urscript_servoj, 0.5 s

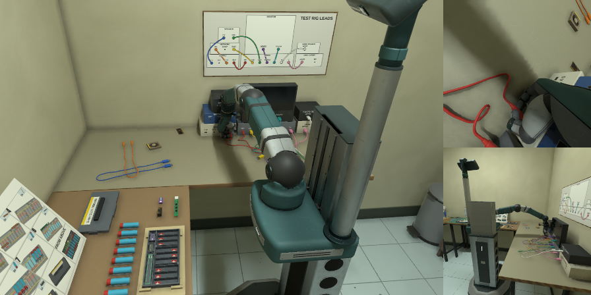R joints 82 68 46 54 -89, 120 -697 834, -58 -23 -78, 81 -3 -59, 0, tips 19 37 106, 19 56 108, 7 45 63. Torso joints 606. Base. Camera 350 765 1633, -10 -85 -51, -99 11 2
servoj([1.4365, 1.1900, 0.8105, 0.9387, -1.5522])
rq_move(255)
set_thumb([0.019, 0.037, 0.106])
set_index([0.019, 0.056, 0.108])
set_middle([0.007, 0.045, 0.063])
set_torso([0.606])
set_base([0.000, 0.000, 0.0000])

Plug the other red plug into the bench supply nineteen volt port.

servoj([1.4337, 1.1593, 0.8595, 0.8855, -1.6176])
set_thumb([0.020, 0.051, 0.098])
set_index([0.022, 0.040, 0.096])
set_base([0.000, 0.000, -0.0001])
